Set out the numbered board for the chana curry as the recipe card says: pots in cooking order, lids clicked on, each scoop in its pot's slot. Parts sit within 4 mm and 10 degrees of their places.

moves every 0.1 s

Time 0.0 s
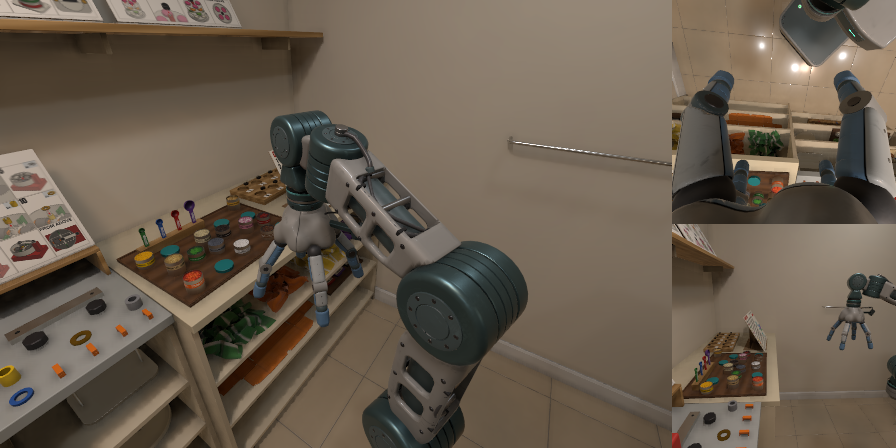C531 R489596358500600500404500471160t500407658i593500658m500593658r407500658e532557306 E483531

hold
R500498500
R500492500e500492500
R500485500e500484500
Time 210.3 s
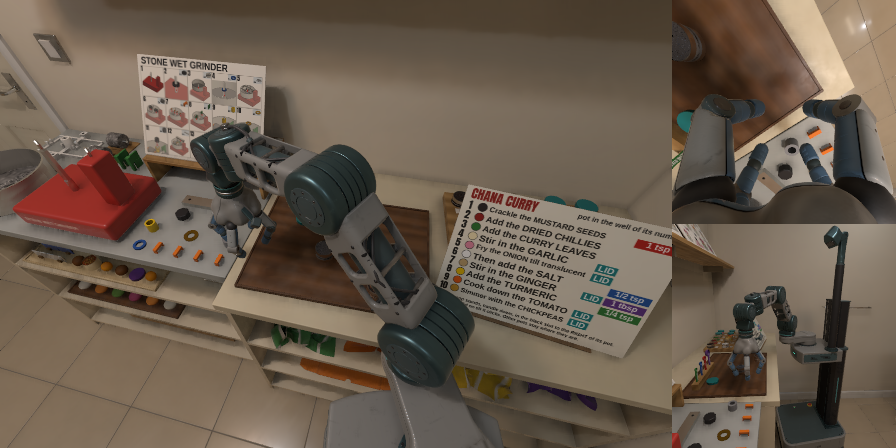C548 R444650372500600500400500506073t500454657i546500657m500546658r454500658e499570327 E505548

B506499483
B506499484
B506499484
B506499485
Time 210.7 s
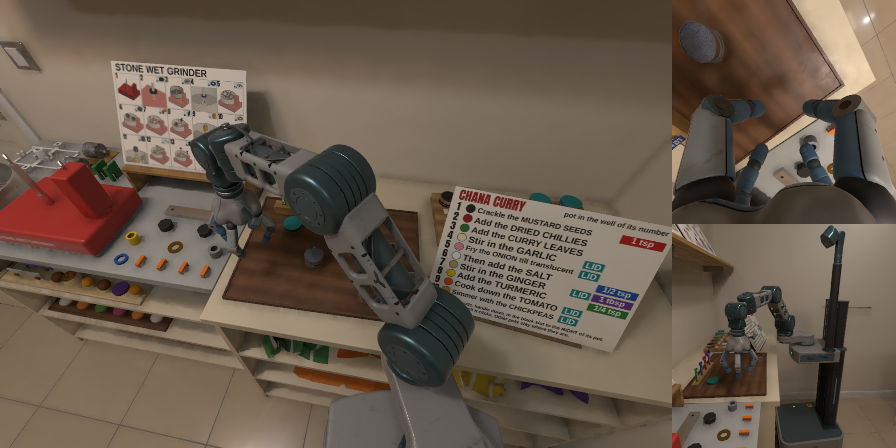C548 R444650372500600500400500506073t500454657i546500657m500546658r454500658e499570327 E505548

B505499485
B505499486
B505499486
B504499488
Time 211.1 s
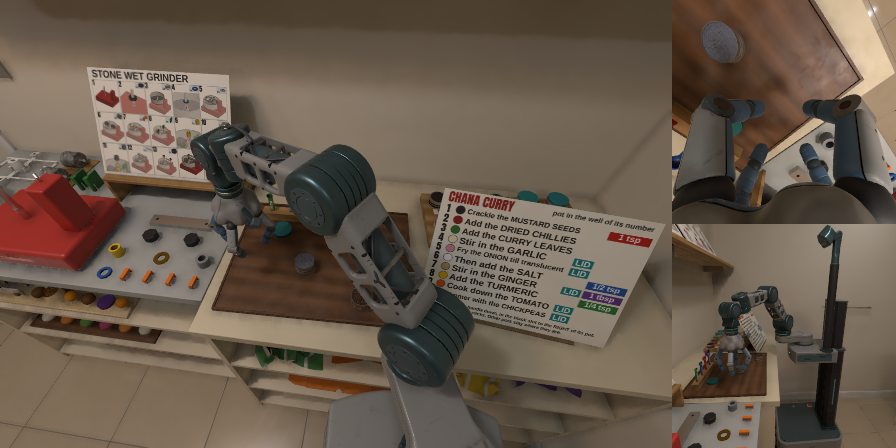C548 R444650372500600500400500506073t500454657i546500657m500546658r454500658e499570328 E505548

B504499489
B503499490
B503499491
B503499492
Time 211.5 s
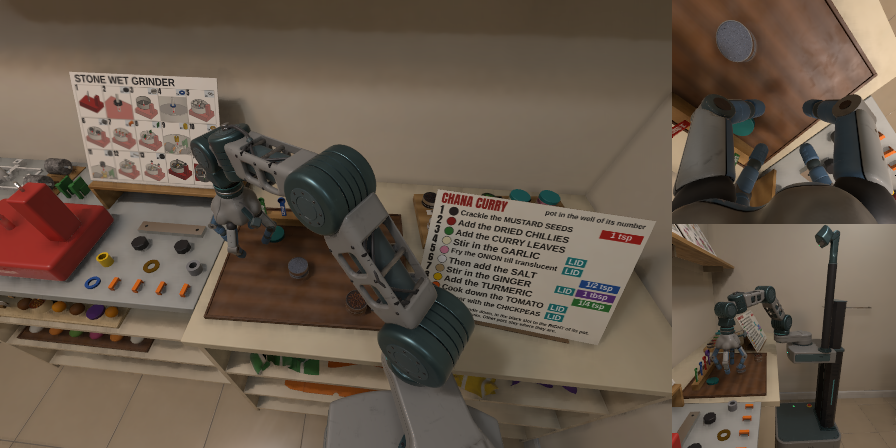C548 R444650372500600500400500506073t500454657i546500657m500546658r454500658e499570327 E505548

B502499494
B501499496
hold
B500499498
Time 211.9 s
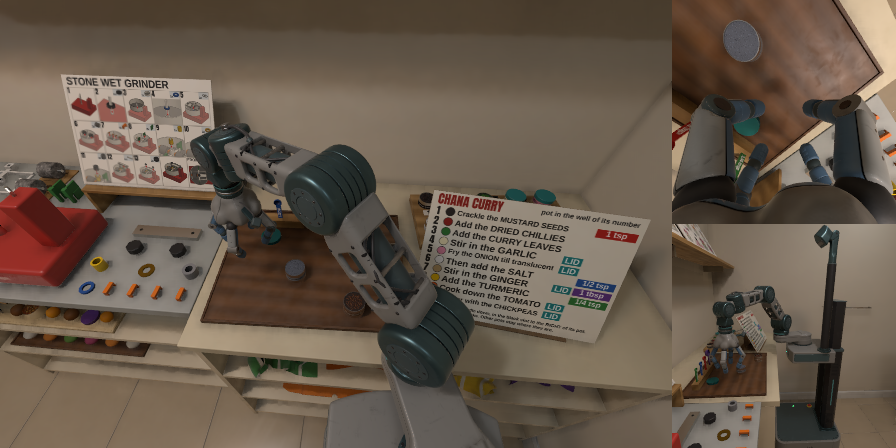C548 R444650372500600500400500506073t500454657i546500657m500546658r454500658e499570327 E505548

hold
hold
hold
B500500500
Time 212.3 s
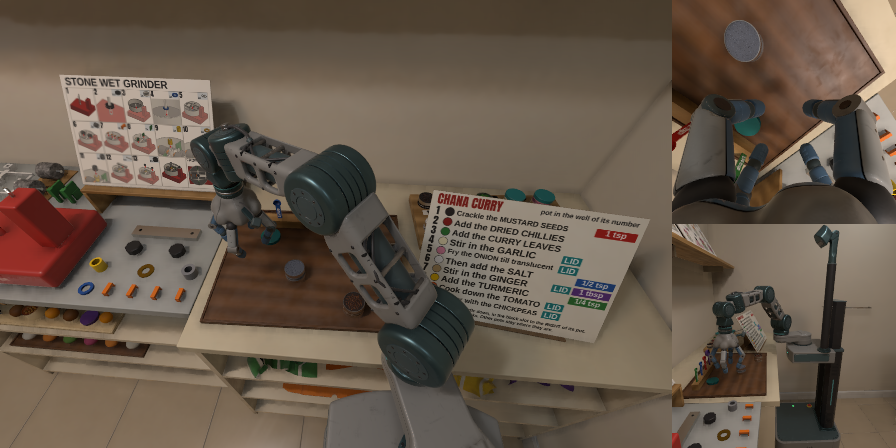C548 R444650372500600500400500506073t500454657i546500657m500546658r454500658e499570327 E505548

hold
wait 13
R503501507503506501500t500510500i489500500m500489500r511500500
R506503513505512502500t500511500i488500500m500488500r512500500
R508505516506515502500t500512500i488500500m500488500r512500500
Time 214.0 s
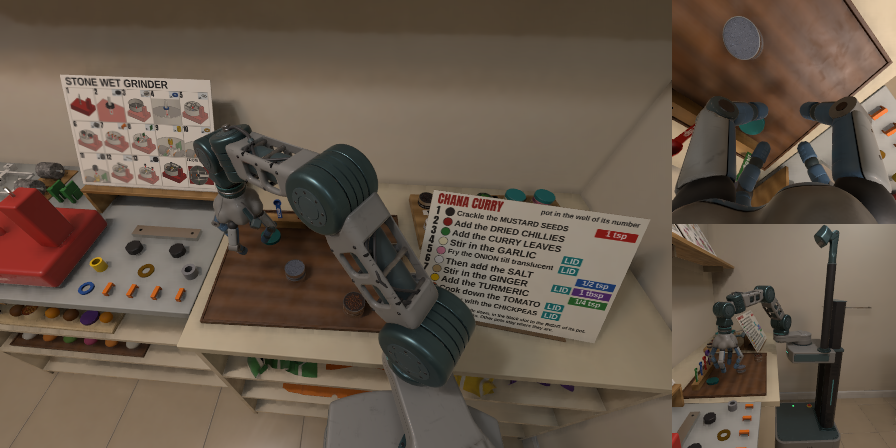C548 R444650374499600502401499512064t500459657i541500658m500541658r458500658e500569327 E505548

R507505515507516502500t500511500i488500500m500487500r512500500
R506505514508516502500t500511500i488500500m500488500r512500500
R506505513507515502500t500512500i488500500m500487500r512500500
R506505513507515502500t500511500i489500500m500492500r511500500
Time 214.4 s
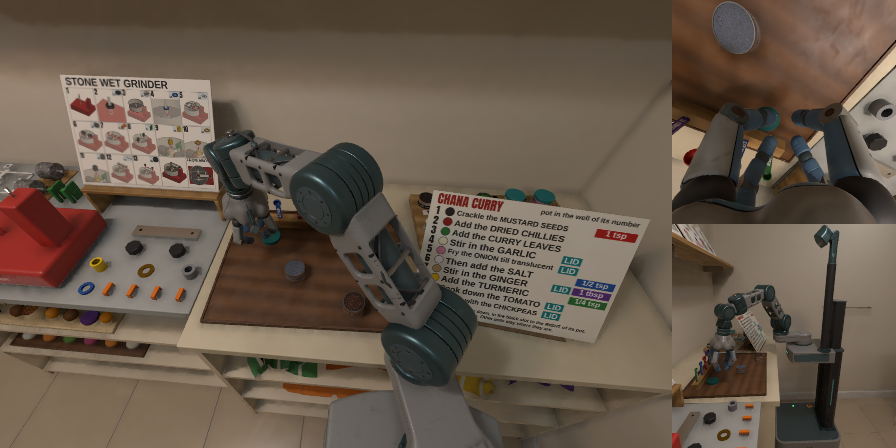C548 R447653381497599514407493536031t500475657i525500658m500525658r475500658e501569326 E505548

R506505514507516503500t500507497i488500495m500488495r512500495
R506504513507516503500t500504500i496500500m500496500r505500500
R506504513507515502500t500508497i488500494m500487494r512500494
R505505513507515502500t500517491i476500485m500475485r524500485
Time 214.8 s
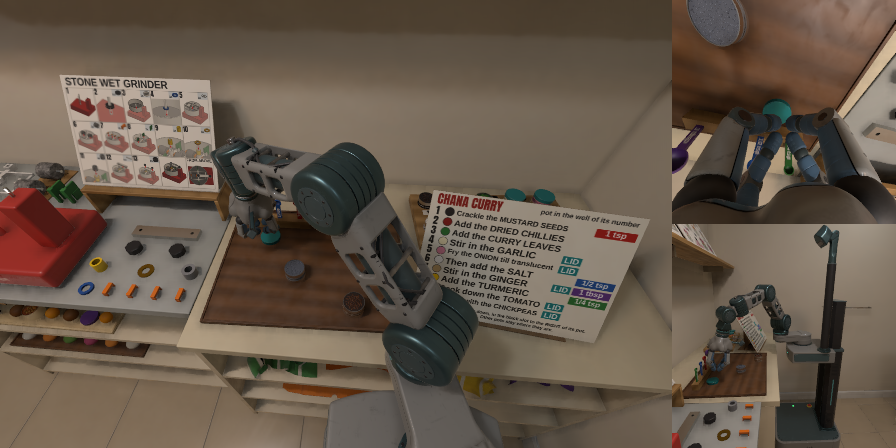C548 R449655386498597522416486553015t500482656i516500656m500516656r484500656e501568326 E505548

R505506514507515502500t500502499i495500498m500495498r505500498
R506505515507515502500t500507496i487500493m500487492r513500493
R506505514506513502500t500497502i502500502m500501501r498500502
R504503508504508501500t500505497i491500495m500489494r510500495
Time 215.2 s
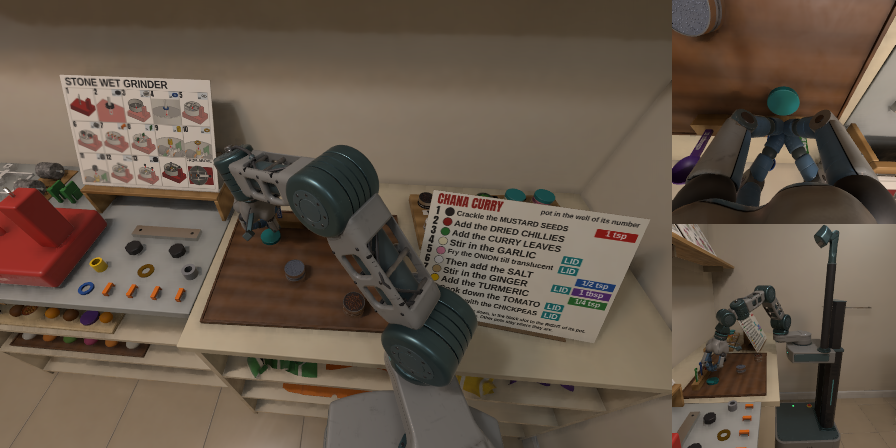C548 R452657392501595532430478568004t500488654i510500653m500511654r490500653e499569326 E505548

R502501503t500510494i483500489m500482489r517500489
Rt500495503i507500503m500506503r493500503
Rt500494504r492500504
Ri507500504
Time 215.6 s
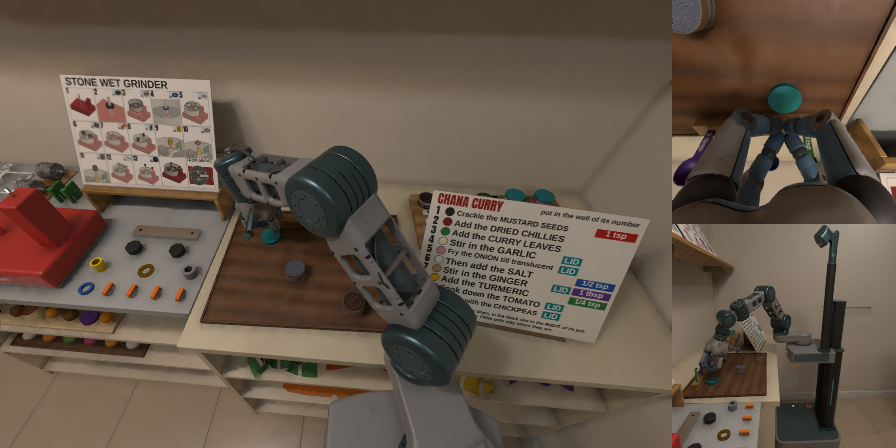C548 R452657394502594534433476570008t500486655i512500654m500513655r488500655e499570326 E505548

hold
hold
R500501500
hold
hold
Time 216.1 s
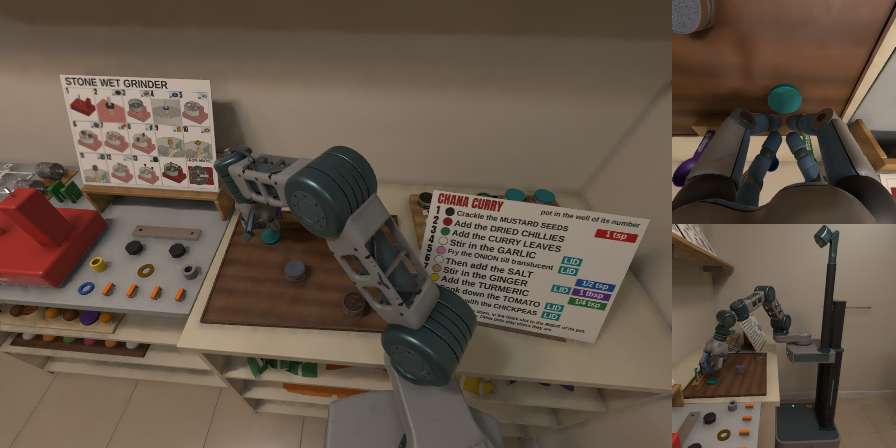C548 R452658394502594534433476570015t500483657i517500657m500517657r483500657e499570326 E505548

hold
R500509499
R500519499
R501523499
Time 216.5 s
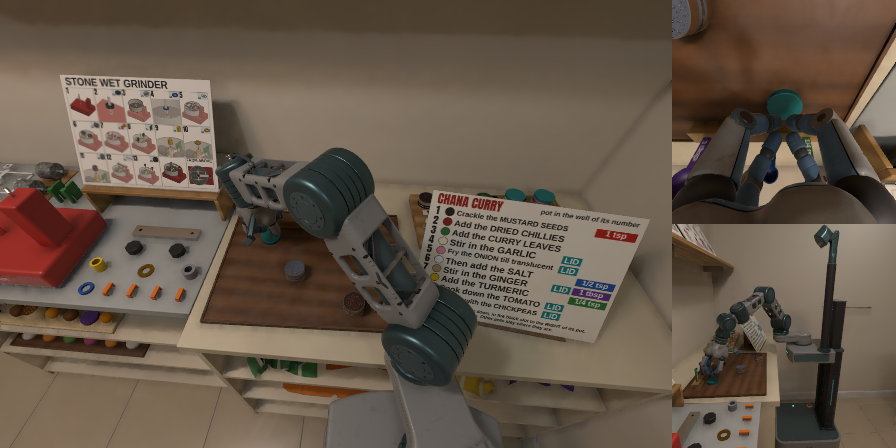C548 R452663394502594534433476570016t500483657i517500657m500517657r483500657e498571327 E505548

R501521499
R501515499
R501511499
R501505493
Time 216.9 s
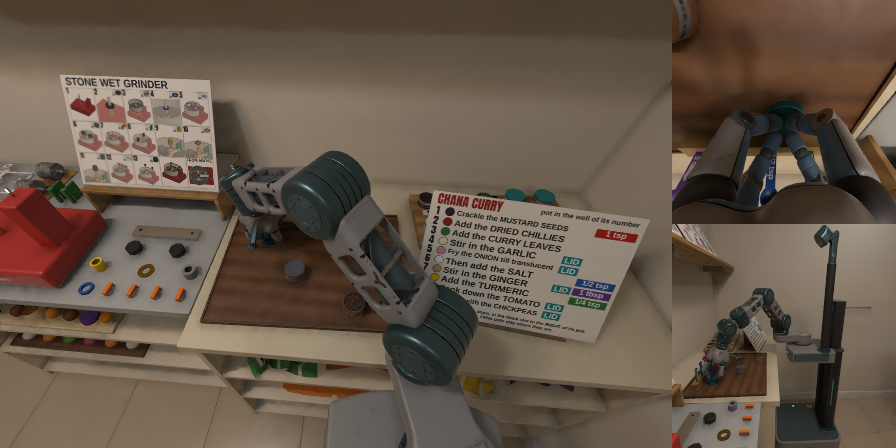C548 R453668393502594534433476570015t500483657i517500657m500517657r483500657e497573328 E505548

R503503485
R503503479
R504502477i502500501
R504502479t500497501i503500501
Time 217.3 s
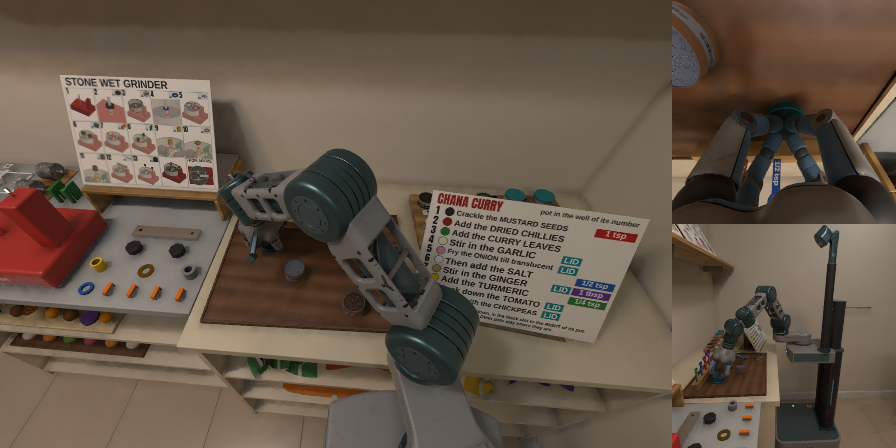C548 R454668386501594534433475570014t500485657i516500657m500517657r483500657e499570324 E505548

R503501484
R502498490t500496501
R501494496t500496502i504500502
R500494499i502500501
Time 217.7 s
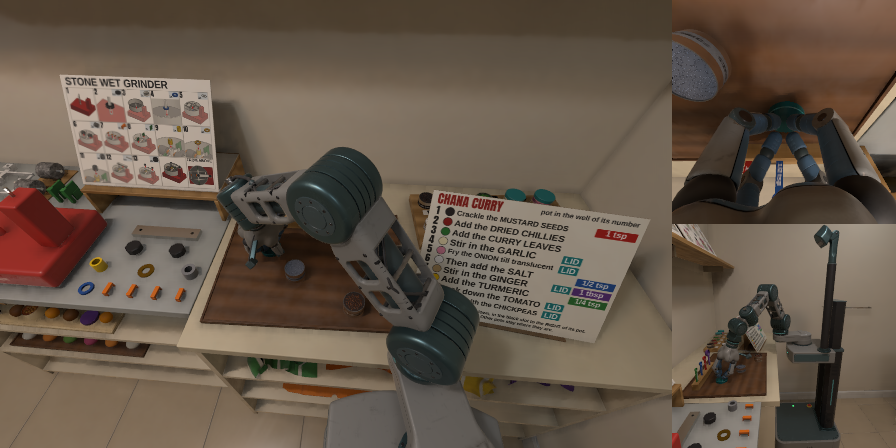C548 R454667382501594534433476570017t500481658i518500658m500517657r483500657e500567322 E505548

Rt500501500i499500500
R500499500
hold
hold
R500498502495496499500t500489500i512500500m500512500r488500500
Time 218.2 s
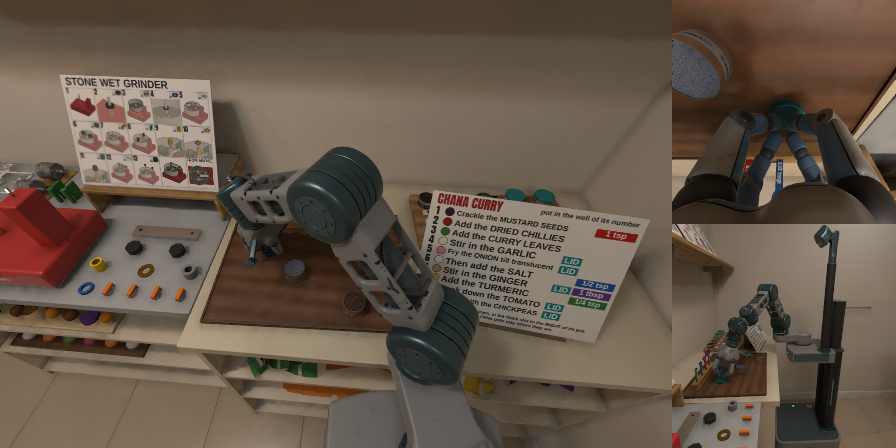C548 R454666382502594533432476570017t500482658i518500658m500517657r483500657e500567322 E505548

R499496503490491499500t500477500i524500500m500524500r476500500
R500496504488489499500t500475500i526500500m500526500r474500500
R500496504488489499500r481500500
R499496504488489499500
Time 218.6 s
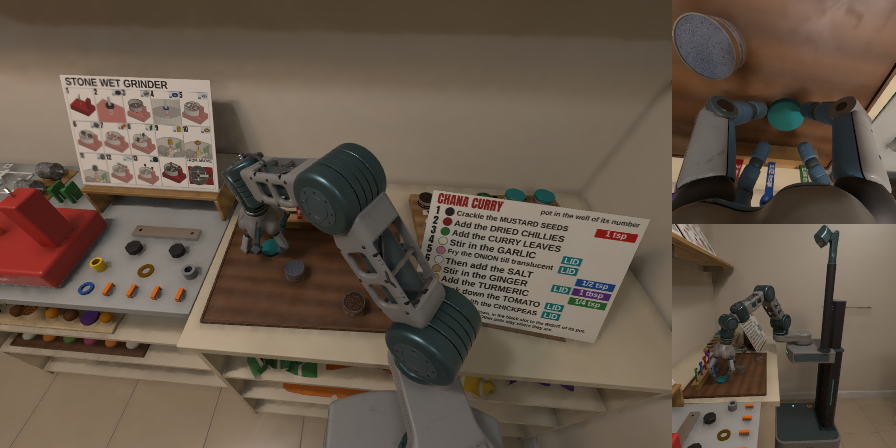C548 R454665383500598518422489562068t500456658i543500658m500543657r457500658e502569327 E505548

R499496504488489499500m500504500
R500496504488489499500
R500496504488490499500
R499498503492493500500
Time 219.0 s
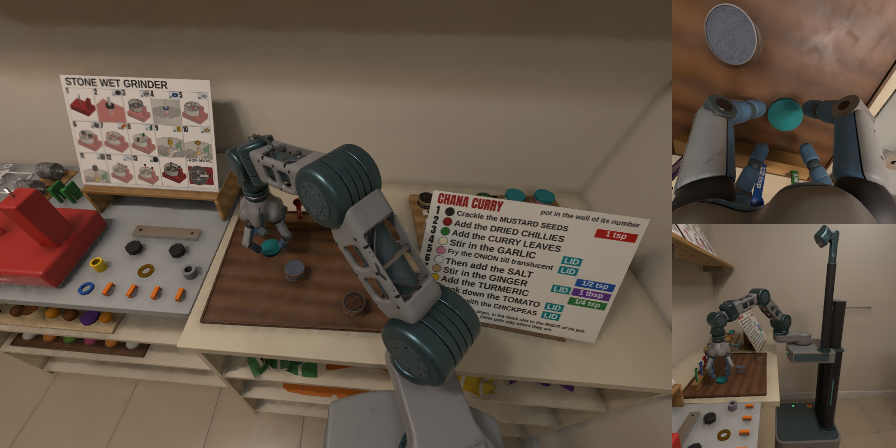C548 R454663384500600501414500550071t500455658i545500658m500545657r454500658e501574333 E505548

hold
R500500500500500500500
R501500499
hold
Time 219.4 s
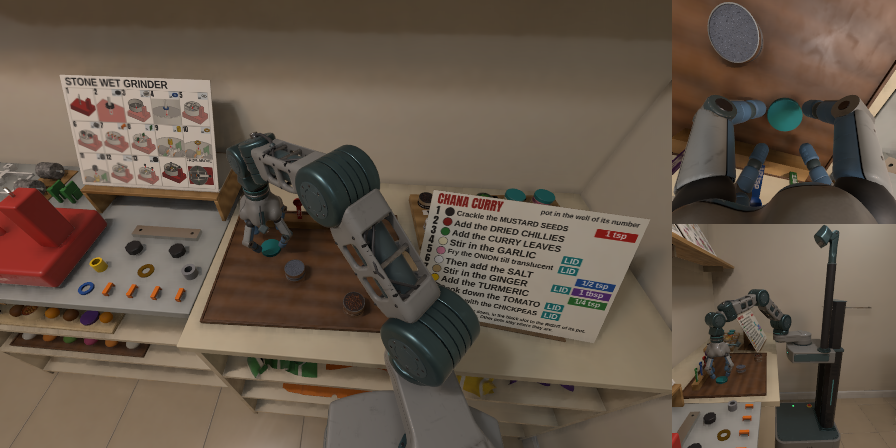C548 R454663384500600500413500549071t500455658i545500658m500545657r454500658e501575335 E505548

hold
R500510498
R500521496
R500524497
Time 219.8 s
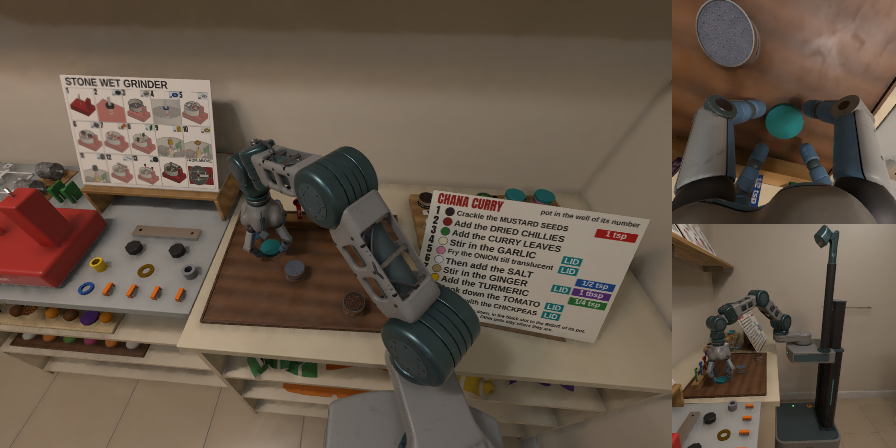C548 R454667383500600500413500550071t500455658i545500658m500545657r454500658e500576335 E505548

R501518499
R500509500
hold
hold
Rt500512500i488500500m500488500r512500500
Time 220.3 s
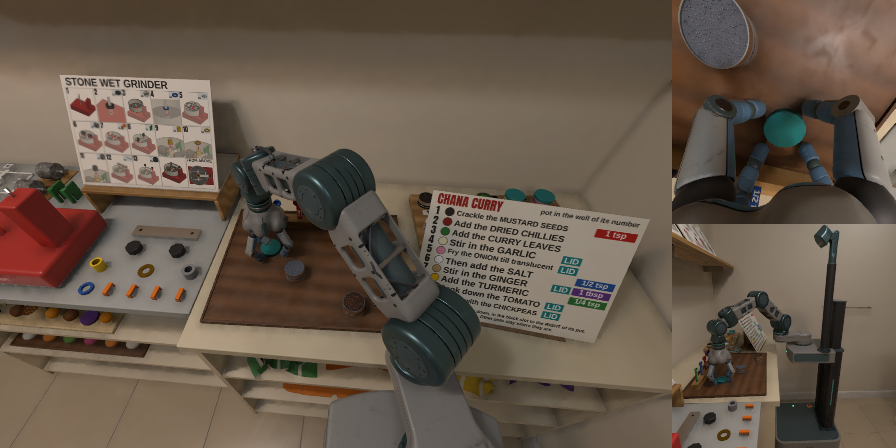C548 R454672383500600500413500550071t500455658i545500658m500545657r454500658e500577336 E505548

hold
R500496500t500513500i487500500m500488500r513500500
R502486499t500502499i497500499m500498499r503500499
R510475496500502500500t500504498i493500497m500493497r506500497
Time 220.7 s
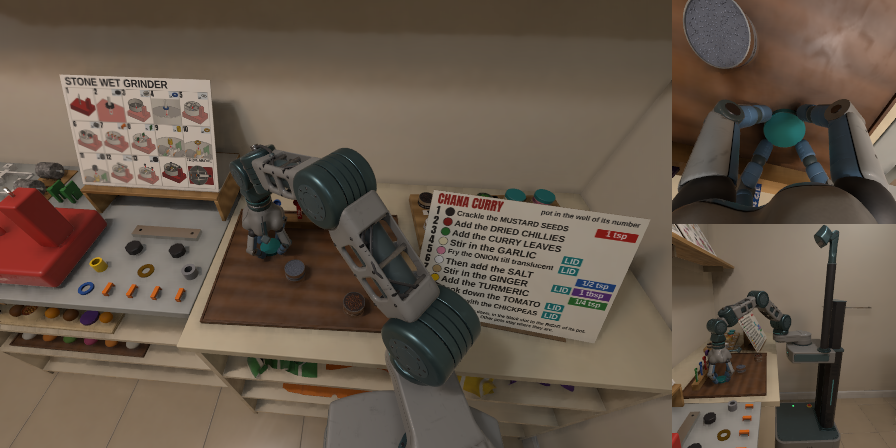C548 R454670383500600500413500550054t500465658i536500659m500537658r464500658e501576335 E505548

R522469490500505500500t500507496i488500495m500488495r511500495
R534469488500508500500m500488496
R543472489500509500500
R548478494499510500500
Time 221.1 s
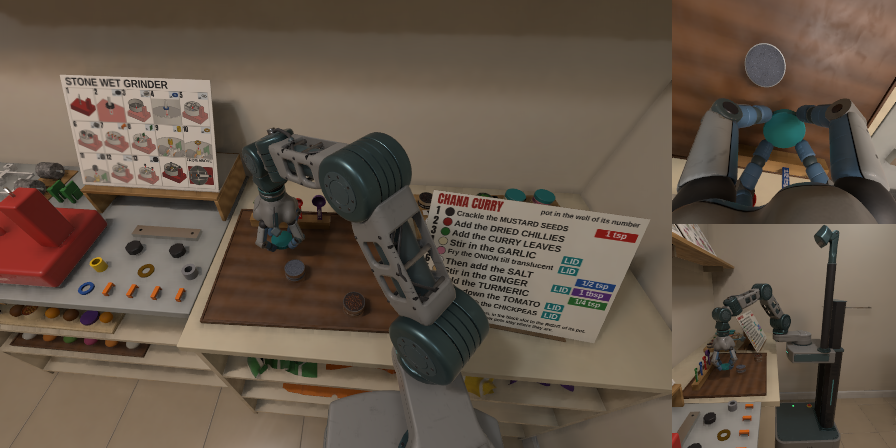C548 R466657379500600501418499558052t500465657i535500657m500536657r464500657e512565329 E505548

R552485502499510500500
R553490509499510500500
R553494514499510500500e534495501
R553497517499511499500
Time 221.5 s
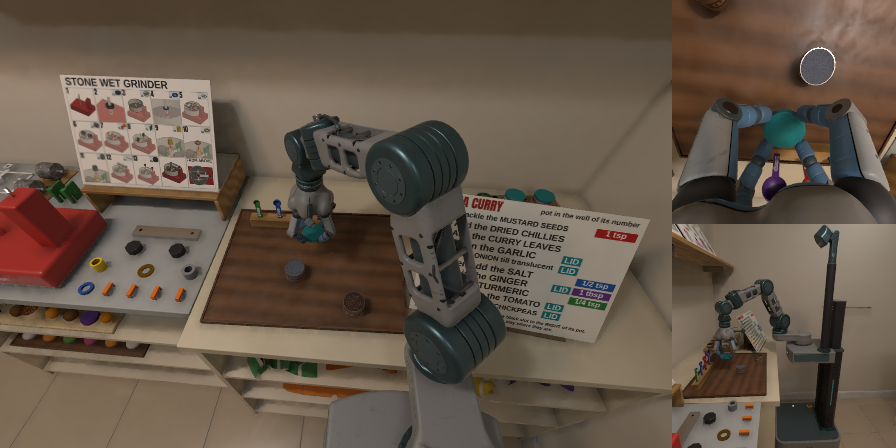C548 R488653382499600500428499569052t500465657i535500657m500536657r464500657e527560327 E505548

R553499518500511499500
R551499519500511499500
R551500519500512500500
R552500520500512500500
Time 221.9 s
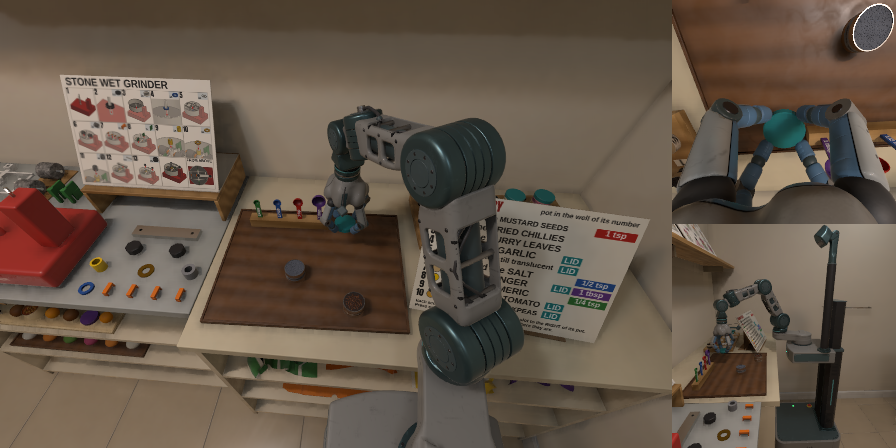C548 R509652390500600500440500580052t500465657i535500657m500536657r464500657e538560329 E505548

R552500520500511500500
R551500519500511500500
R551500519500512499500
R551500519500512499500
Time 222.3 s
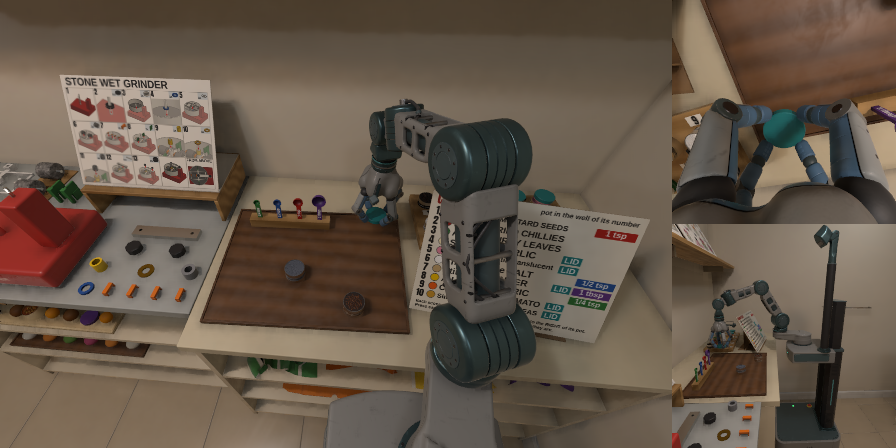C548 R531652398500600500454500589052t500465657i535500657m500536657r464500657e547561332 E505548

R551500519500511500500
R553500518500511500500
R553500515501511500500
R553500511501511499500
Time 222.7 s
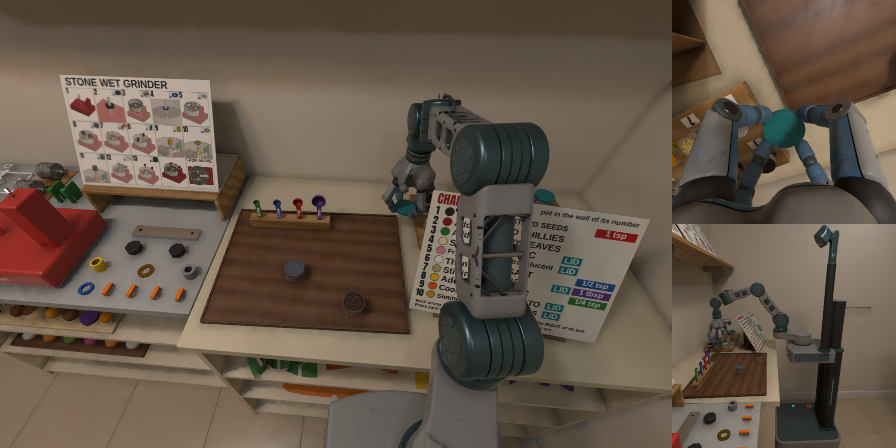C548 R552652405500600500469500595052t500465657i535500657m500536657r464500657e556564336 E505548

R554500507500511499500
R555500501500510500500
R554500495501510500500
R552500488501509500500
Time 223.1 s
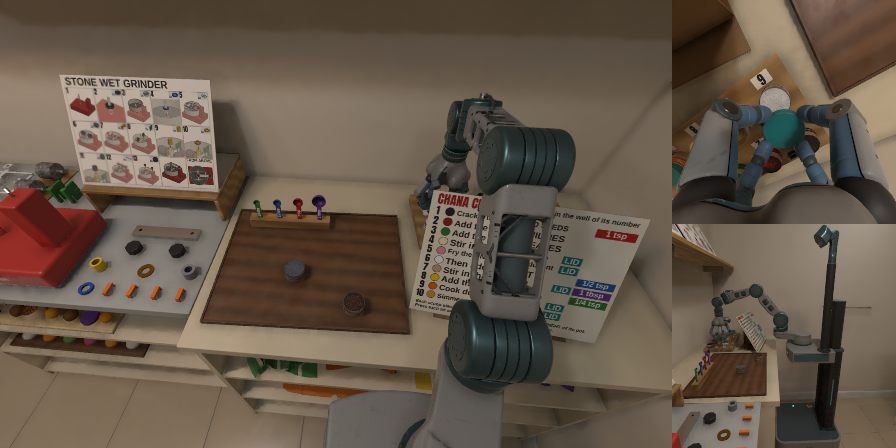C548 R575652406500600500483500599052t500465657i535500657m500536657r464500657e567566337 E505548

R549500484500509500500
R542500484500507500500
R531501488500505499500
R518501492500503499500
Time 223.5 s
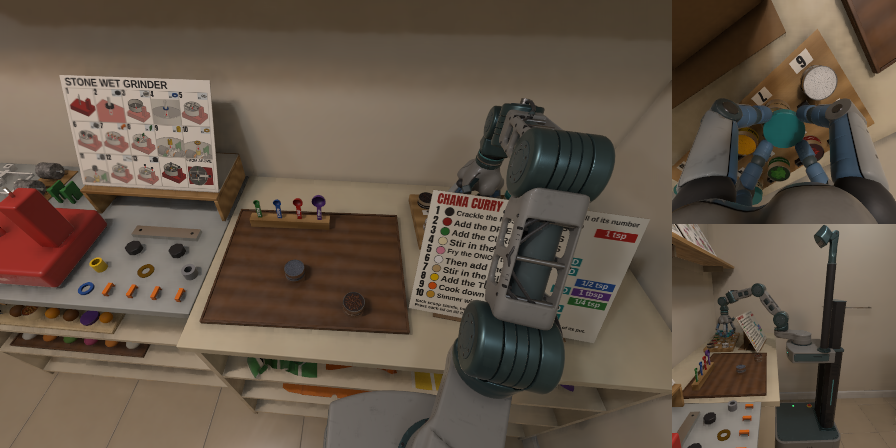C548 R592653400500600500494500600052t500465657i535500657m500536657r464500657e575565333 E505548

R507501497
hold
hold
hold
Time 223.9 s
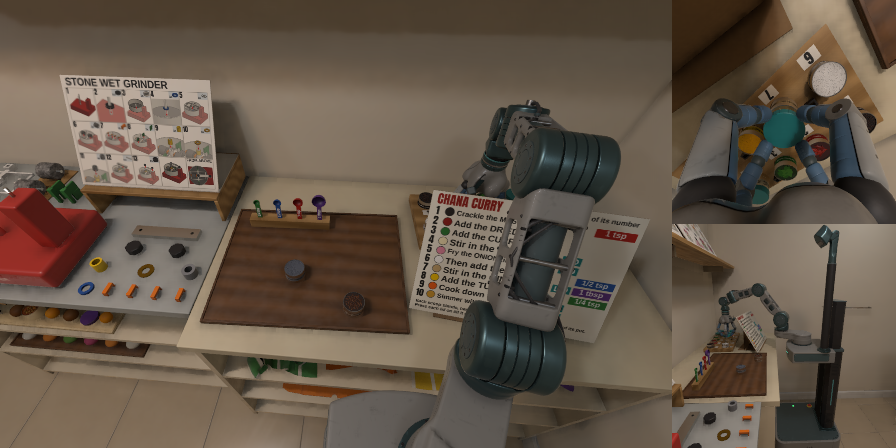C548 R595653399500600500495500600052t500465657i535500657m500536657r464500657e576565333 E505548

hold
hold
R499504497504500499500
R499507494508500498500t500506499i488501496m501488496r510501497
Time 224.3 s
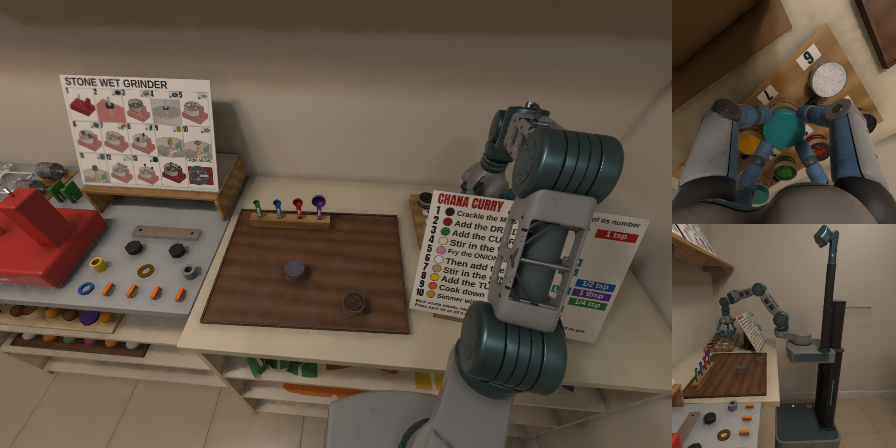C548 R594654398501600504495496600052t500465657i535500657m500536657r464500657e576564332 E505548

R498507493511500497500
R498507495511500497500
R499506498507500498500e502494488
R500505500
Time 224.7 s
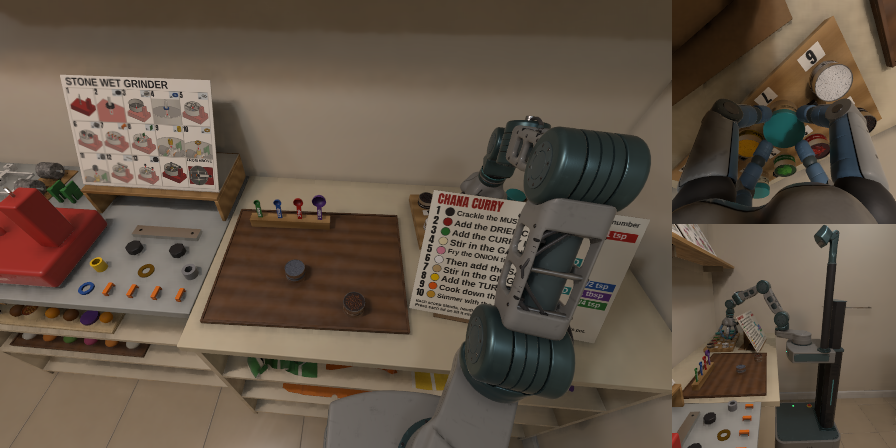C548 R594657397505599516494484599052t500465657i535500657m500536657r464500657e575560325 E505548

R501503502
R500502503
R501500503
R502500503
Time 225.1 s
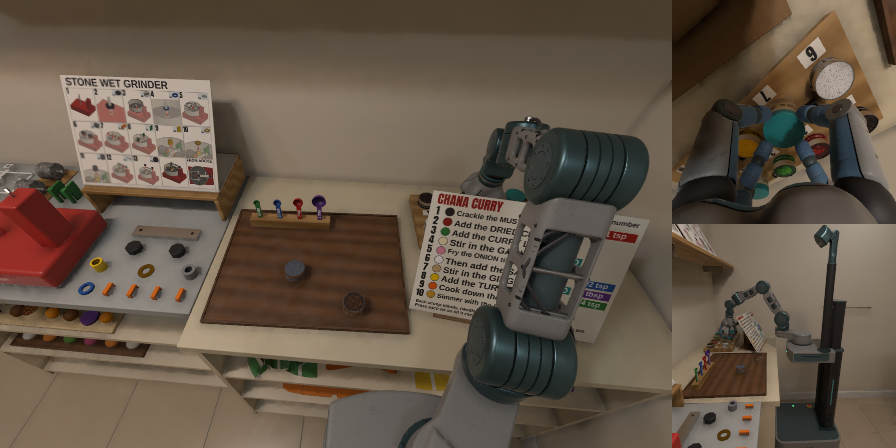C548 R594658398505599516494485599052t500465657i535500657m500536657r464500657e576561325 E505548

R501501502499500501500
R500502502497500501500
R501502502494500502500
R501503502492500503500i488501496m501488496r510501497
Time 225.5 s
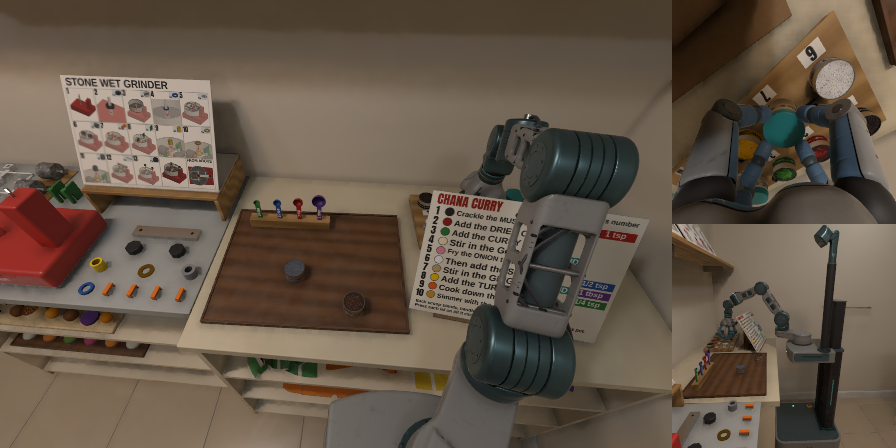C548 R594658399503599511495489599052t500465657i535500657m500536657r464500657e577562328 E505548

R501503502491500503500i488501496m501488496r510501497
R500503502491500503500i488501496m501488496r510501497
R500503501494500502500i488501496m501488496r510501497
R500503500i488501496m501488496r510501497
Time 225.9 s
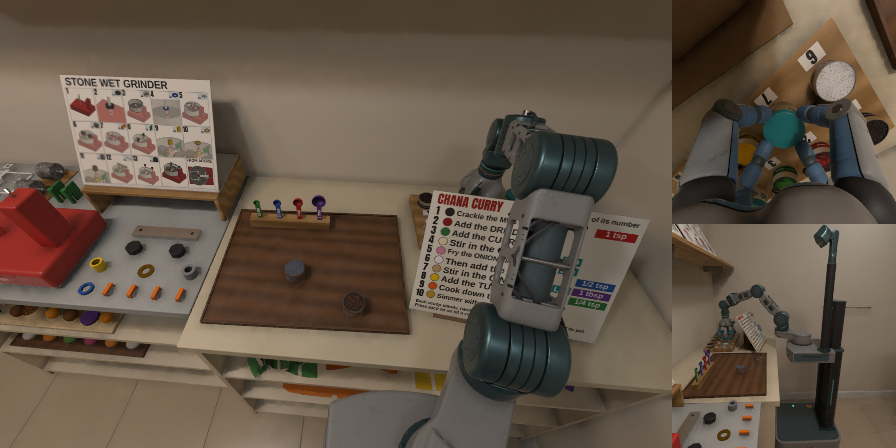C548 R595660399499600499495501600052t500465657i535500657m500536657r464500657e578567335 E505548

R500501499i488501496m501488496r510501497
Ri488501496m501488496r510501497
Ri488501496m501488496r510501497
Ri488501496m501488496r510501497
Ri488501496m501488496r510501497
R500501500t500510496i482501493m501482493r516501494
R500503500t500513495i478501491m501478491r520501493
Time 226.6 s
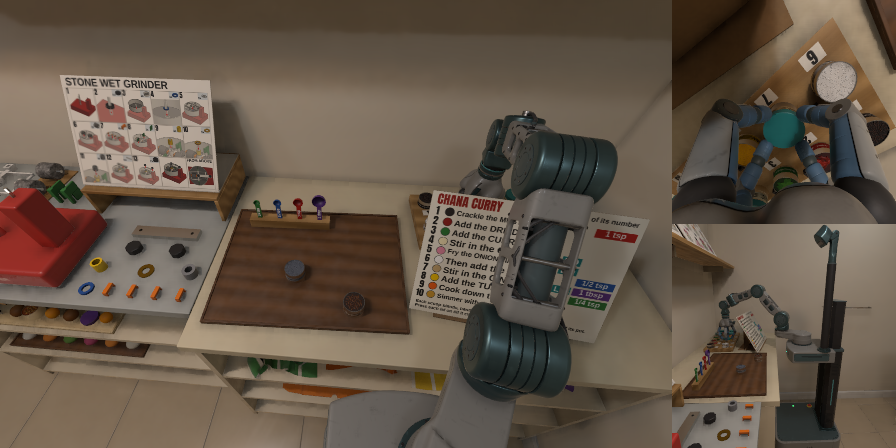C548 R595660399499600500495500600052t500465657i535500657m500536657r464500657e578567335 E505548

R500505500i478501491m501478491r521501492
R500506500i478501491m501478491r520501492
R500507500i478501491m501478491r520501492
Ri478501491r520501493
